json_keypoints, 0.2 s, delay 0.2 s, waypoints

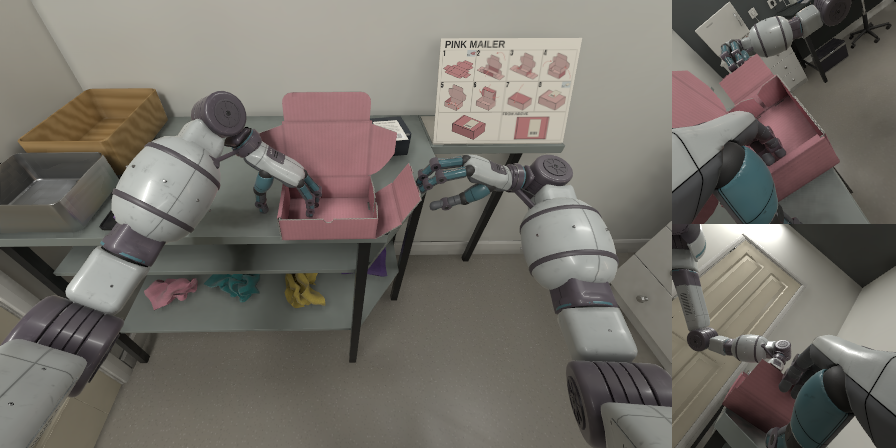R 766 -220 72, 5 82 -58, -3 58 82, 52, tips 22 21 154, 29 94 155, 6 94 154. L 772 118 25, 3 4 -100, -1 100 4, 90, tips 21 -3 153, 30 -113 155, 6 -113 154. Base. Head 0 46. Camera 227 0 527, 70 0 -71, 0 -100 0
{"right": {"points": [760.0, -317.7, 140.7, 767.1, -240.5, 42.3, 764.7, -198.9, 101.1], "thumb": [21.6, 21.5, 153.5], "index": [29.4, 93.8, 154.8], "middle": [5.6, 94.2, 154.4]}, "left": {"points": [768.3, 113.4, 144.8, 771.6, 173.2, 27.2, 772.5, 63.6, 22.7], "thumb": [20.9, -2.9, 153.0], "index": [29.7, -113.3, 154.6], "middle": [5.7, -112.7, 154.4]}, "base": [0.0, 0.0, 0.000], "head": [-0.001, 0.799]}

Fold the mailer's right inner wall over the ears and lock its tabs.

{"right": {"points": [766.3, -223.7, 164.6, 771.8, -155.2, 59.9, 770.3, -108.9, 114.7], "thumb": [21.7, 21.7, 153.5], "index": [29.5, 93.4, 154.9], "middle": [5.6, 93.9, 154.4]}, "left": {"points": [768.7, 107.5, 130.6, 771.6, 174.7, 16.0, 773.0, 61.1, 6.1], "thumb": [21.1, -2.2, 152.9], "index": [29.6, -118.6, 154.1], "middle": [5.7, -116.7, 154.7]}, "base": [-0.1, -0.6, 0.001], "head": [0.001, 0.797]}
